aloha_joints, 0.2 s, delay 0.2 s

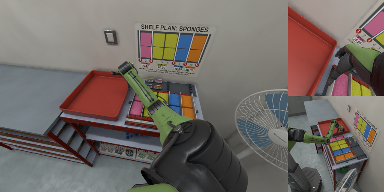R joints 36 32 78 -91 46, 590 -473 86, -1 1 -100, 51 -86 -1, 85, tips 15 -3 124, 23 96 126, 6 98 125, -10 40 66. Torso joints 716. Base. Head -49 46. Camera 104 -61 617, 46 -52 -72, -75 -66 0
[0.620, 0.551, 1.364, -1.594, 0.799, 0.89, 0.015, -0.003, 0.124, 0.023, 0.096, 0.126, 0.006, 0.098, 0.125, -0.010, 0.040, 0.066, 0.716, 0.000, 0.000, 0.000, -0.851, 0.798]

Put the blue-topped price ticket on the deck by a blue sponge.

[0.463, 0.707, 1.452, -1.442, 0.872, 0.62, 0.015, 0.006, 0.125, 0.023, 0.077, 0.125, 0.006, 0.079, 0.125, -0.010, 0.040, 0.067, 0.716, 0.000, 0.000, 0.000, -0.850, 0.798]
